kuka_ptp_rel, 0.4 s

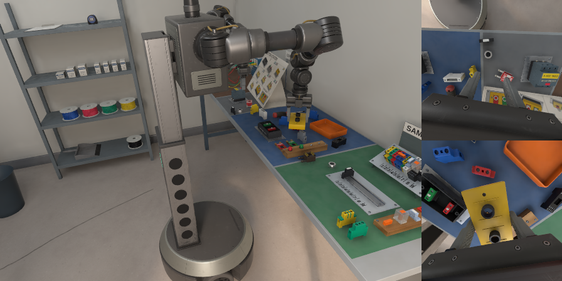R joints 94 12 -122 100 -59 -2 -61, 484 -119 110, 0 -1 -100, 84 -54 0, 71. L joints 100 52 -122 130 -67 -11 -27, 381 334 156, 0 0 -100, 20 98 0, 50. Torso joints 822. Base. Camera -192 -1201 698, 19 86 -48, 96 -26 -8

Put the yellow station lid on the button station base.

R: PTP_REL {A1 -0.60, A2 -11.11, A3 1.66, A4 3.94, A5 -0.83, A6 -2.32, A7 -6.72}
R: GRIP(61.4)
